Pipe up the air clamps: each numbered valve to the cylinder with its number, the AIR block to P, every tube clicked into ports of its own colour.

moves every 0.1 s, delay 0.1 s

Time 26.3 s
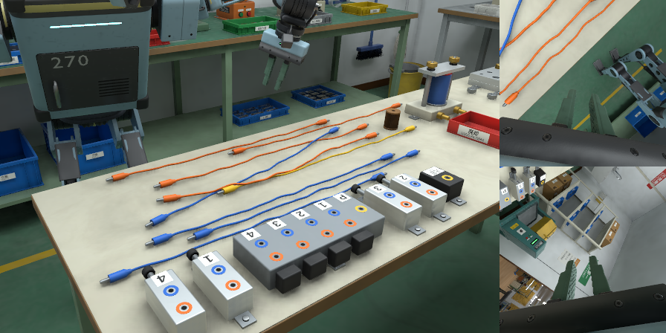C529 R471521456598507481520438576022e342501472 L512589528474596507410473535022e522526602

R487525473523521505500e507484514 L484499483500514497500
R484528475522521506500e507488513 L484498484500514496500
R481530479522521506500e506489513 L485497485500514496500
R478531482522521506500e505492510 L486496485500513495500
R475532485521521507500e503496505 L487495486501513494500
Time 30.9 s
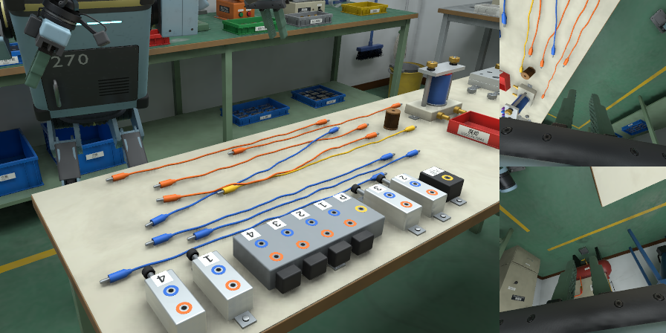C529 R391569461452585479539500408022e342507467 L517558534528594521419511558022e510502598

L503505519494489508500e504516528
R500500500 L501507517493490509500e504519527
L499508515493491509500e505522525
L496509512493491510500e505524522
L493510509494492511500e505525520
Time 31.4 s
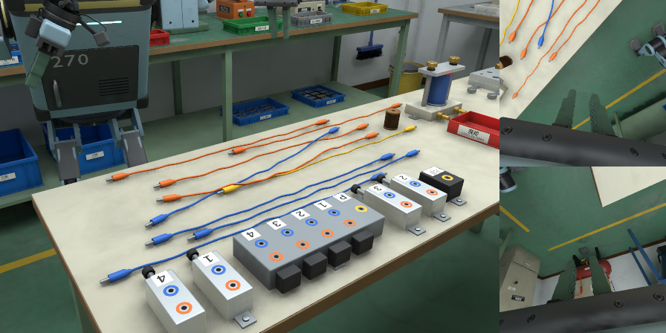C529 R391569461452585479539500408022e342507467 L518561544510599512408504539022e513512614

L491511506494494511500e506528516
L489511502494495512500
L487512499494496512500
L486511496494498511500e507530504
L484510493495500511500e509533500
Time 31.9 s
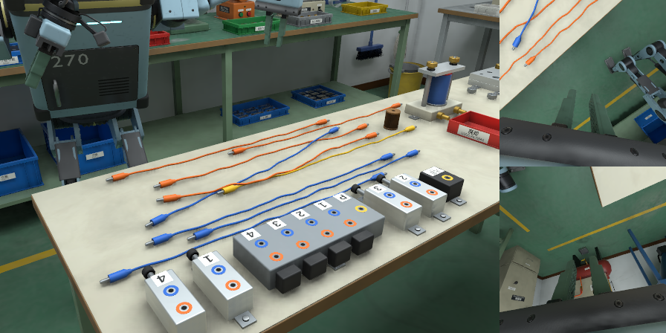C529 R391569461452585479539500408022e342507467 L513567546487599500405488529022e516528622

L482510491496501511500e509531495
L481509489496503511500e508528492
L480507487496504510500e509527488
L480506485497505508500
L479505484498507507500
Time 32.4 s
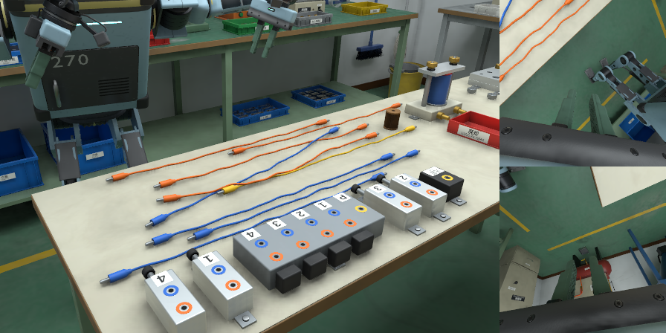C529 R391569461452585479539500408022e342507467 L503573541467594492410472534022e520544619

Re499500500 L479506483499508506500e508519476
L480504482498509504500e507514474
L480503481498511502500e507510470
L481505482500512500500e506507468
L484505483500512497500e505504469
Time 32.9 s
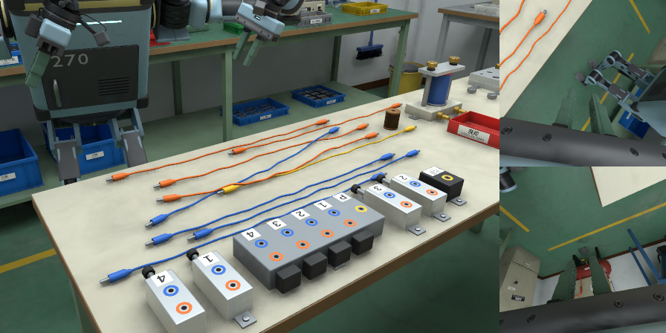C529 R391569461452585479539500408022e342507468 L492575531458590495420465549022e525553605

L487505483500513495500e504499470
L489505483500513494500e502496467
L491505483501513492500e501492468
L493506485501513490500e499489468
L495505485501513490500e498486471
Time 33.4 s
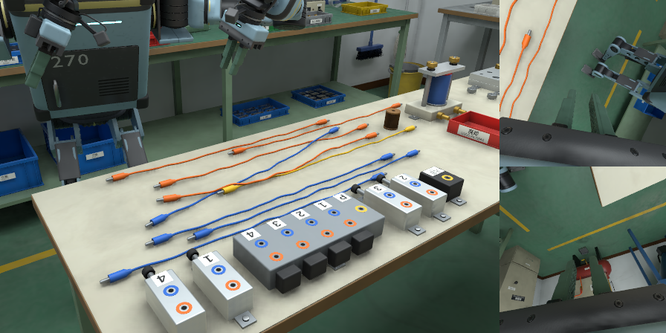C529 R391569461452585479539500408022e342507468 L485578522467594506431472567022e527552587

L498504486502512489500e497485472
L500502487502511488500e496483474
Re501500500 L501500488502511487500e494480476
L503499489502510487500e493479478
L505498490502509487500e493480481
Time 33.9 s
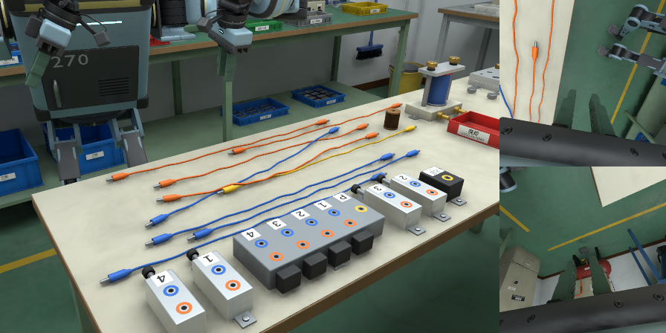C529 R391569461452585479539500408022e342507468 L484579514491598515443483580022e525543572

L506497491502509487500e492478483
L507495492502508487500e492478486
L508494493502506488500e492480488
L509493494502505488500e491479489
L509493494501505488500e491480491
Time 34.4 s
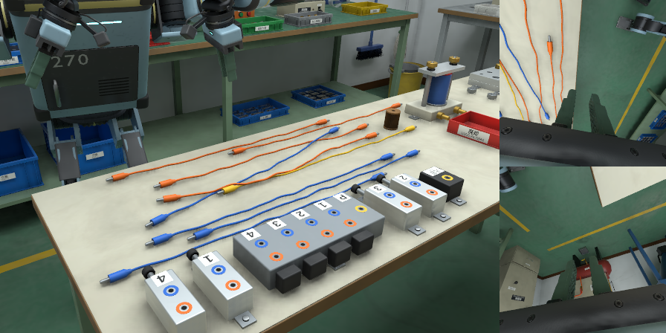C529 R391569461452585479539500408022e342507467 L488577509517597519453491588022e520532563

L509493495501504489500e491482492
L508492496502503490500e492483494
L508491497502503491500e492484495
L508492497501503492500e493487496
L507493498501502493500e494489497
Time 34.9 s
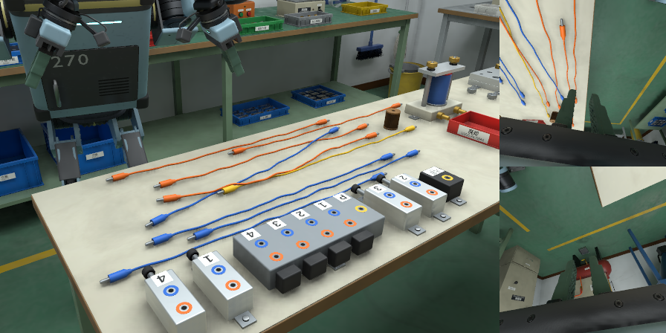C529 R391569461452585479539500408022e342507467 L492573507538590520458497591022e516522559

L506494498501501494500e494489497
L505495498501501495500e495492497
L504496499501501496500e497494499
L502497500e498496500
L501498500500500499500
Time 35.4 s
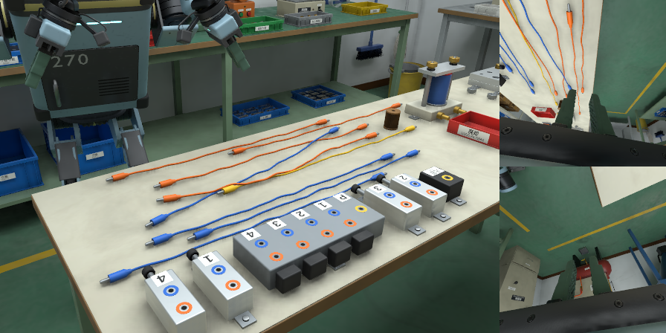C529 R391569461452585479539500408022e342507467 L495570506548585521461500592022e513517557

hold
hold
B500501501
B503505506
B508512514
B513520523
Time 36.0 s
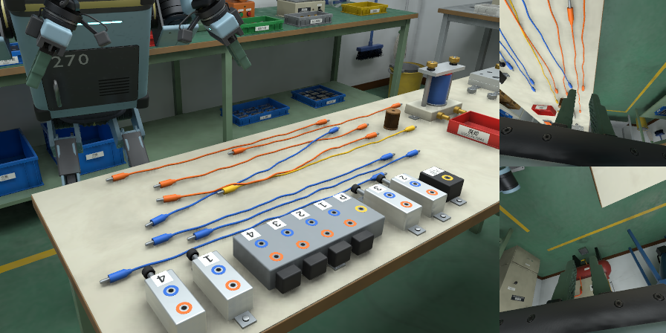C529 R392569461452585479540500408022e344507467 L496569507548585521460500592022e514516558

B517527531
B519530535
B520531536
B519530535
B516526531
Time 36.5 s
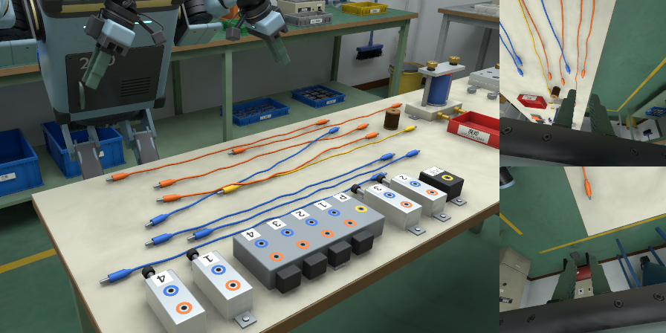C529 R423569461455585474550500413022e373507462 L521569518545585527450500586022e532516572

B512520523
B508512515
hold
hold
hold
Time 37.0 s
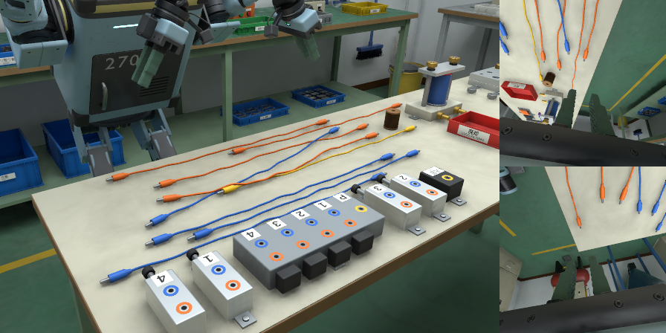C529 R443569464456585470557500417022e394507460 L537569528543585530443500582022e543516582

hold
hold
hold
hold
R499501500 L500501500
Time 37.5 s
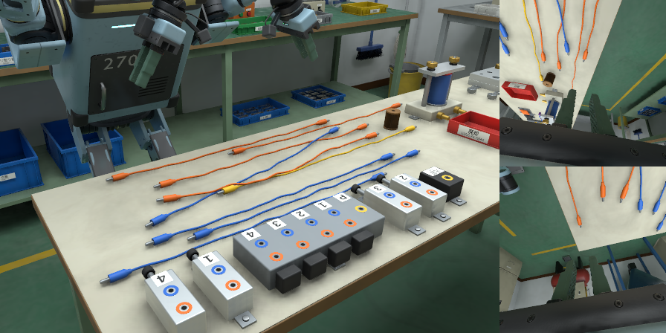C529 R442569464457585470556500417022e393507460 L536569528543585530443500582022e543516582

R499507500499500502500 L501507501501500498500
R499515499497500504500 L502515501503500496500
R498528497494500508500 L503528501506500492500
R496540496492500512500 L505540502508500488500
R495548496492500514500e533524504 L506548503509500487500e497517470
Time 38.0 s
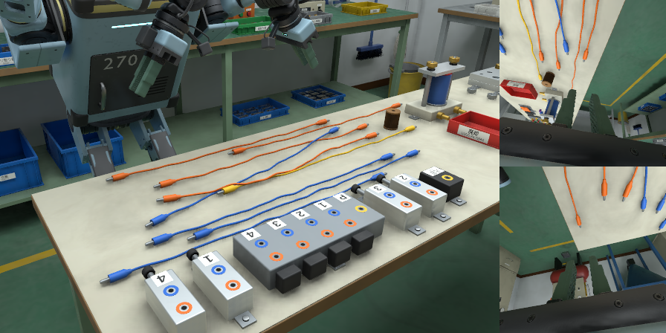C529 R441576463451580466556499417022e397510460 L537576528549580534443500582022e543519578

R495551496492500513500e534528505 L506551503508500488500e495521468
R496546497494499509500e526528503 L504546503506500491500e497523474
R497540498496499505500 L503539503503500495500e499522483
R498529498 L502529502501500498500e501516492
R498518499 L501518501e500509495
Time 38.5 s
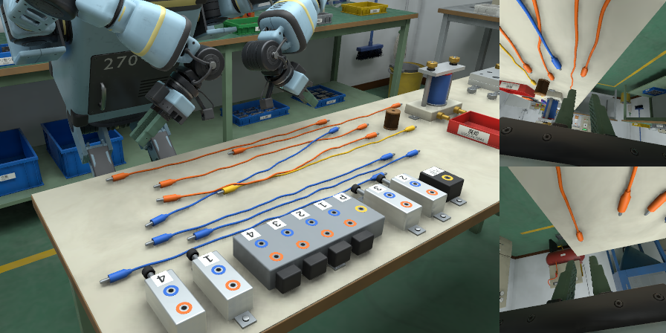C529 R439601461437564457557500418022e413525462 L540601530563564544443500582022e542530564

R499509500 L500509500e501504499
hold
hold
hold
R494502496 L506502504500500500497
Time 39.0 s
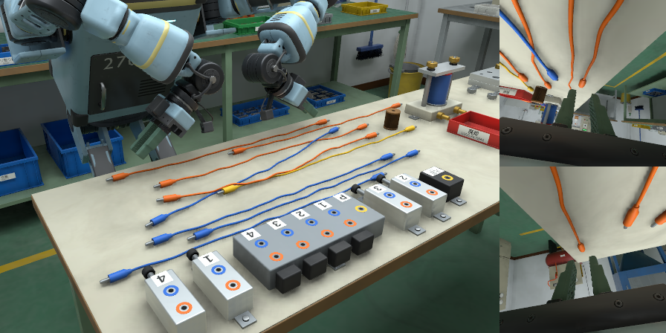C529 R439606461437564456557500418022e414528462 L540606530563564544443500582022e542533562

R488505492 L513505508
R483508489 L519508512
R480509487 L521510514
R484511490501501500500 L517511512500501500500
R490511493 L510511507
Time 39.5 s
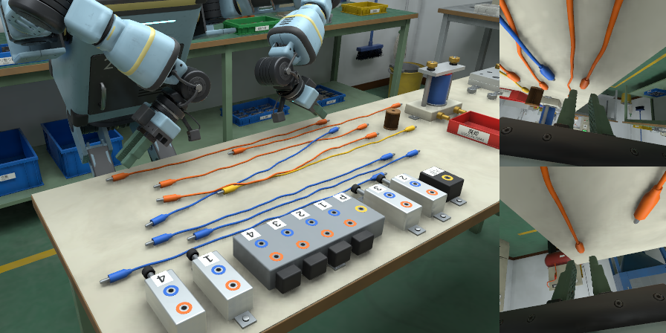C529 R431610456437564456557500418022e408528458 L548610535563564544443500582019e545535569

R496506497 L504507503
R499502499
hold
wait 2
R501502500 L500502499
R500503500 L500504500
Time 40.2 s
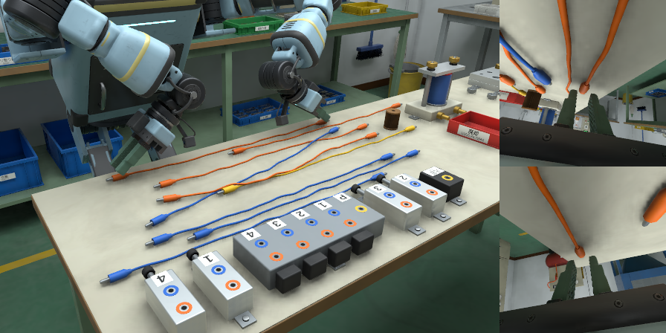C529 R429612454437564457556501417022e407530456 L550613537563564543443500582019e546536571

R500504500 L500504500
R500505500 L500504500
R500505500 L500505500
R500505500 L500505500
R500504500 L500504500
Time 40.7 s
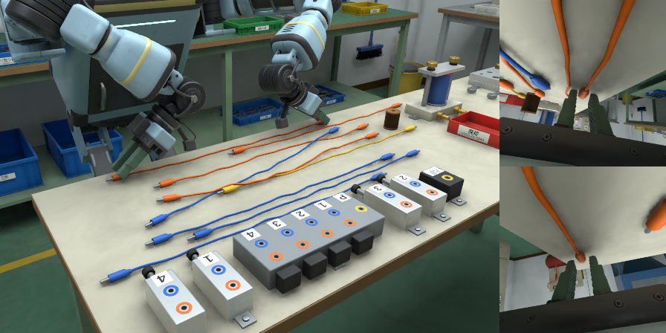C529 R429615454437564457556501417022e407532456 L550615537563564544443500582019e546538570

R500504500 L500504500
R500499500 L500500500
hold
hold
hold
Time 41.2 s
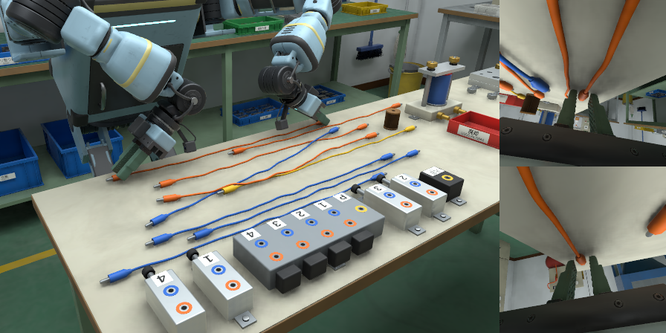C529 R429615454437564457556501417022e407532456 L550615537563564544443500582019e546538570

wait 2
R501501501 L499501499500500501500
R501503502500500499500 L498501499
L498502499
R500501500
hold
R500500500500500500478 L498502499500500501481
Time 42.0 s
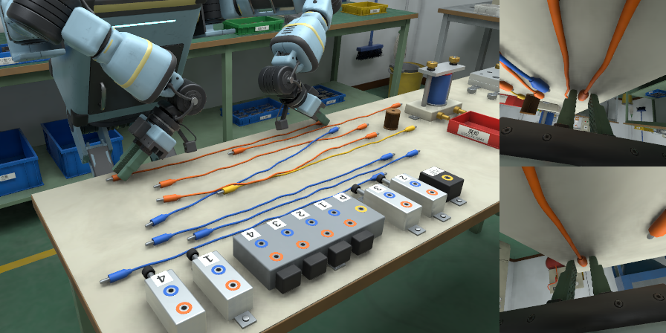C529 R429616455437565457556500417022e408533456 L550615536563564544443500582019e546538569

hold
hold
hold
hold
hold
R501492500 L498493500
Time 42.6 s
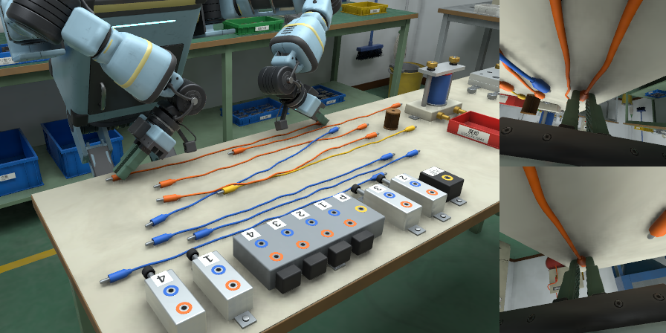C529 R429616455437565457556500417012e408533456 L550615536563564544443500582012e546538569

R502481501 L497482499
R503465502500501498500 L494465496497499501500
R504454501501502494500e483468502 L488455492494497503500
R504456499502505486500 L478457484488493507500
R503465496504508479500 L469466476482490510500e497482506
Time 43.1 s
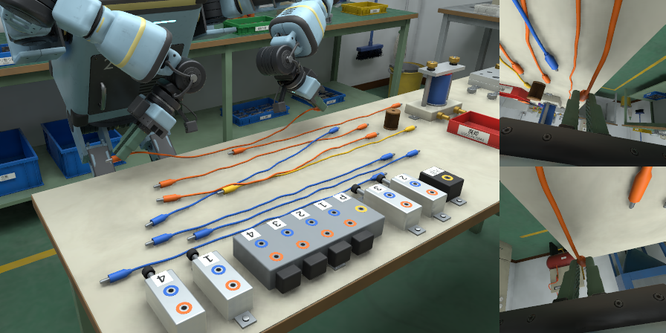C529 R431602455439568458555498417012e403523456 L547602534560568542442502581012e546531573

R502474494505510477500 L466473472479488511500e497485504
R503477493505510476500 L465477472478487512500e498490504
R504478493505510475500 L465479472478488513500e499494504
R504477494505510475500e450503492 L465479472478488513500e499493504
R503477493504510476500e451510492 L466478472478488512500
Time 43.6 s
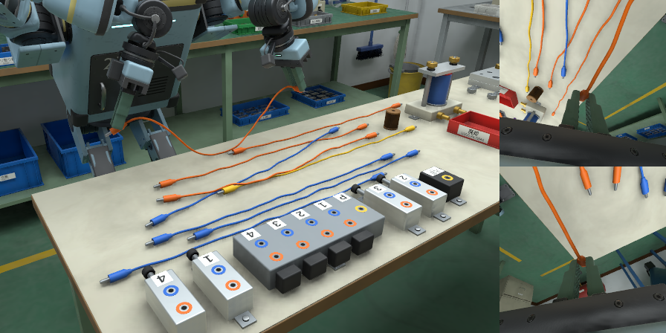C529 R433587453469591474536486408012e377514452 L528587520537591520424517563012e544524576

R503477492504510476500e453511495 L466477471478488512500
R504476493505510475500e455517496 L466477471478488512500
R504475493505510475500e457519498 L466476471478488512500
R503475492505510476500 L466476471478488513500
R504474492504509475500 L467475471477488513500
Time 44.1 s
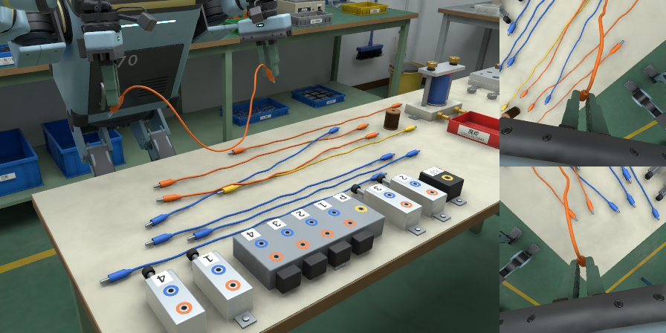C529 R435573449511598485509484402012e352521449 L510574504515598485408519535012e543521577

R504474492504509475500 L468474472477488512500
R504474492505510476500 L468475472479489511500e497494496
R503476493505509478500 L471477475481490511500e495493494
R502479494503507481500 L476480479483492509500e496495495
R502484495502505486500 L482484483486493507500e497497495
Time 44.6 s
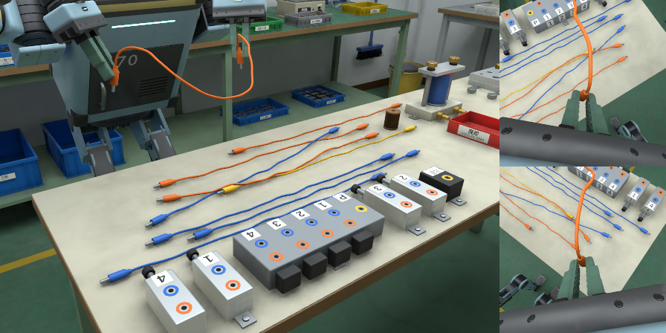C529 R437559444551585487486494401012e333528452 L492560488502586449401507508012e542518575

R502487496502504489500 L486488487490495506500e497498494
R501493498 L492493493495497504500
R500498499501501498500 L498498498498499501500
hold
hold
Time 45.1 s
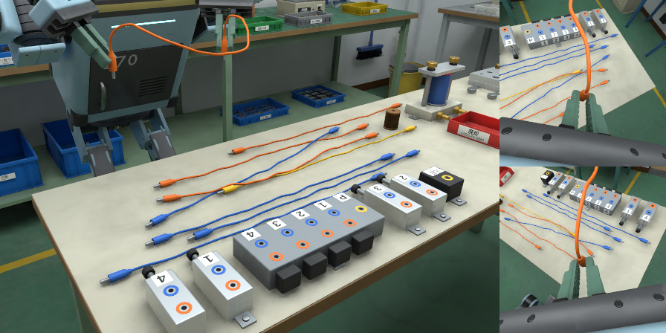C529 R437554443564576486479500402012e328531454 L486555482500576435400500499012e541517572

hold
hold
hold
hold
hold
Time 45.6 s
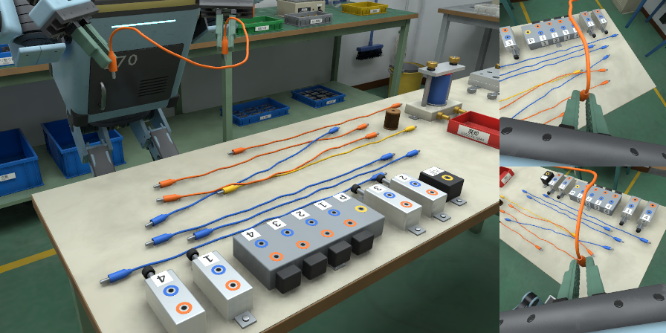C529 R437554443564576486479500402012e328531454 L486555483500576435400500500012e541517573

B503500500
B514500500
R501501499 B528501500
B541501500
B551501500
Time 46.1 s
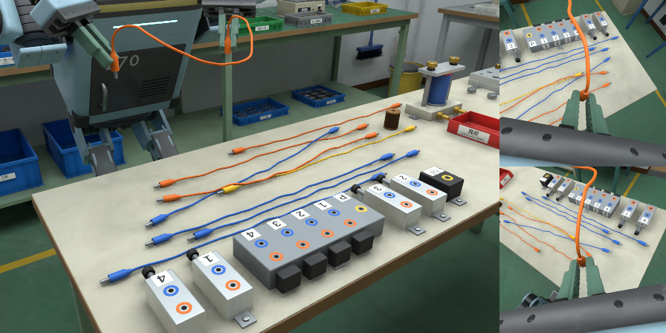C529 R440553439564576486479500402012e331531449 L489554479500576435400500499012e544517568

B557501500
B560501500
B558501500
B551501500
L499500501 B541501500
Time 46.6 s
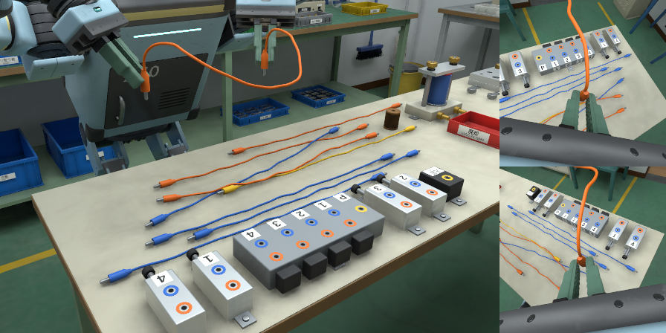C529 R459554413563576486479500402012e349531424 L508555453500576435400500499012e562517543

B529501500
B514500500
hold
hold
hold
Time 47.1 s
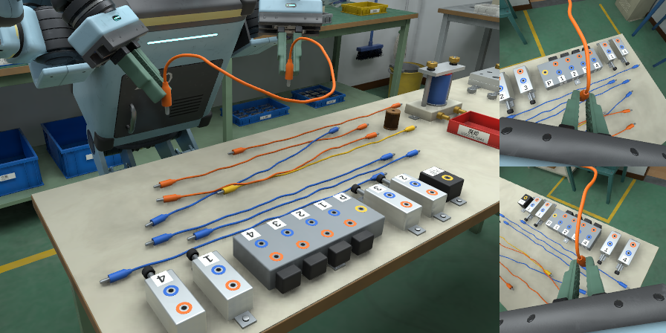C529 R467554402563576486479500402012e357531414 L516555442500577436400500500012e570517532

hold
hold
hold
hold
R503504495 L503504495
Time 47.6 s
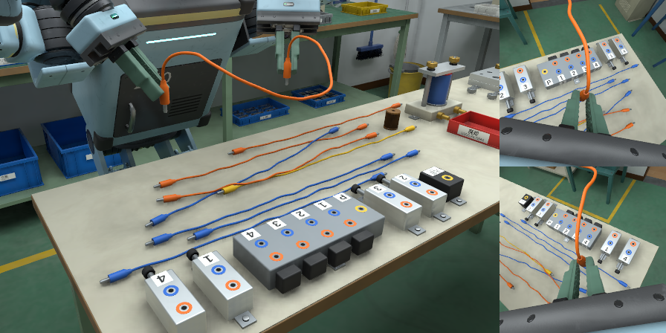C529 R467554403564576486479500402012e357531414 L516555443500576435400500500012e570517533

R508510488 L508510488
R515519477 L515519477
R521526468 L522526468
R526531462e524507488 L526531462e500520483
R528534458e529507487 L528534459e498519482
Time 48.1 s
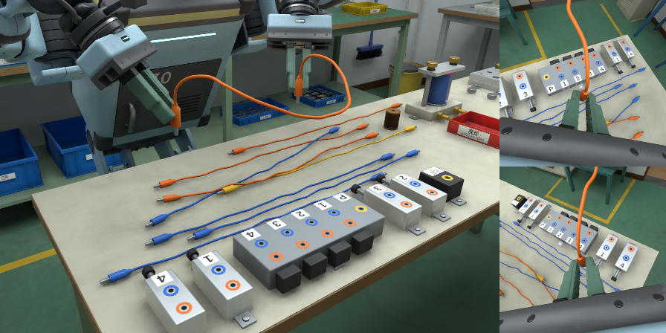C529 R473562394563576487479500402012e363534411 L522562433500577436400500500012e571523528

R528535457e530510488 L529535458
R528535457 L530536457
R526535461 L527535461
R523536466 L523535467
R515536477499501499500e517511497 L515535477499500499500e494520485
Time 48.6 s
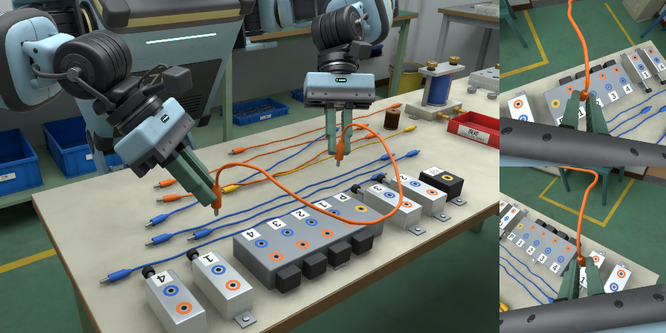C529 R488581371563576487479500402012e380540404 L538582411500577436400499500012e569536517

R508534488e511513498 L508534488e497517491
R503526496 L502526496e498513494
R500519499 L500519500500500500500e500509499
R500508500 L500509500
R500503500
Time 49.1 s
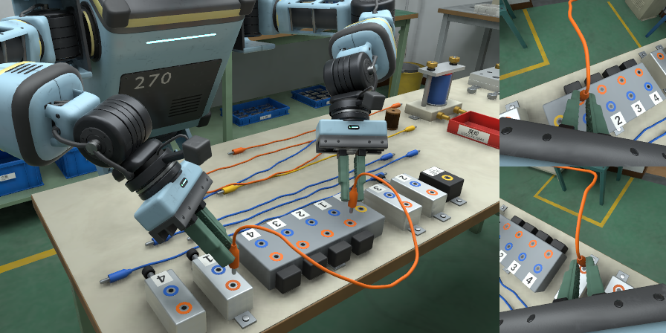C529 R493597365564576486478500402012e387547403 L542598404500577436400500500012e567544512

hold
hold
hold
hold
hold
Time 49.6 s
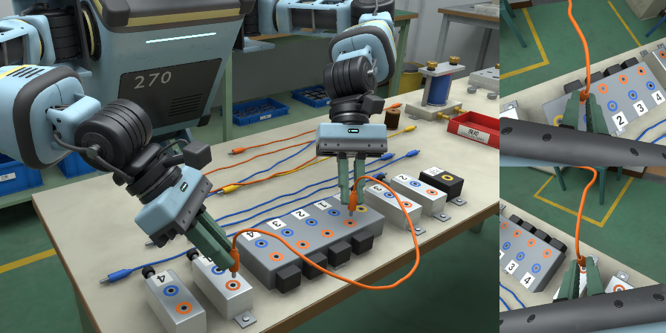C529 R493598365564576486478500402012e387547403 L542599404500577436400500500012e567545512

hold
hold
hold
hold
hold
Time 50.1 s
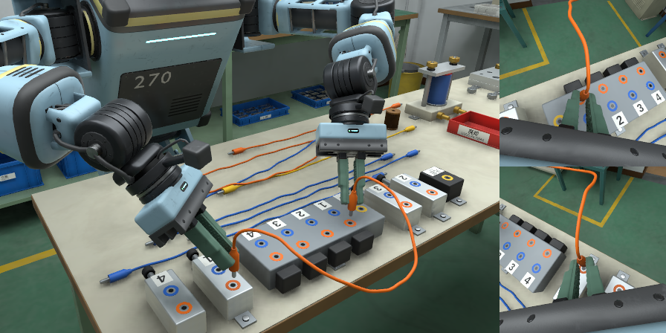C529 R493598365564576486478500402012e387547403 L542599404500577436400500500012e567545512

R498505502 L500502502
R497509503 L500505503
R497510502 L500506502
R498508502 L500505502
R500507501 L501504501
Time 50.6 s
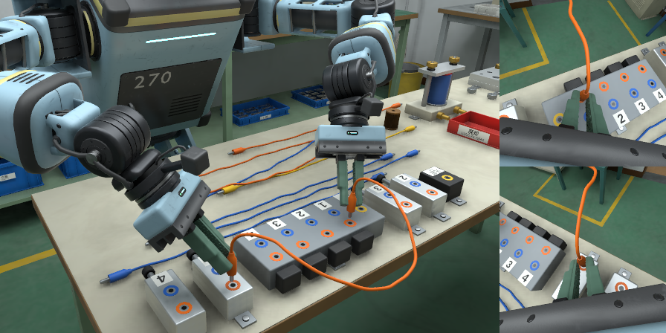C529 R492601365564576485478499402012e386548403 L542600405500577436400500500012e567546512

R502505500 L501504498
R503503500 L500503496
R504503499 L499503496
R504504499 L500502496
R504505499 L500503497
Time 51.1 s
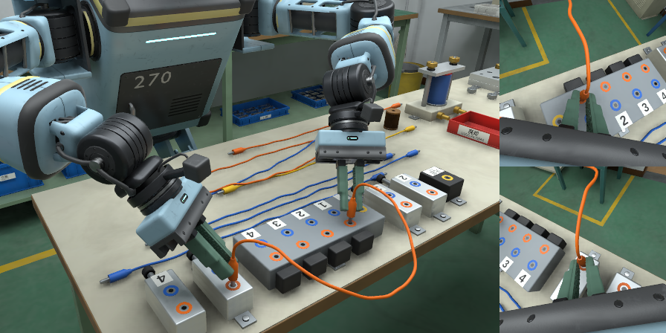C529 R492603366564576486478500402012e387550403 L542602404500577436400500500012e567547511

R503506499 L500505498
R501508499 L500506500
R499512500 L500510501
R499515500501500501500 L500512501
R499515499
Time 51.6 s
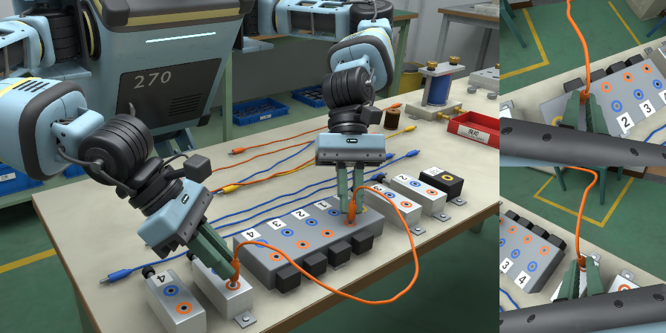C529 R493603366565575485478499402012e387550403 L542603404501576435400501500012e567548511

L500507502
hold
hold
hold
R499514500 L500511501
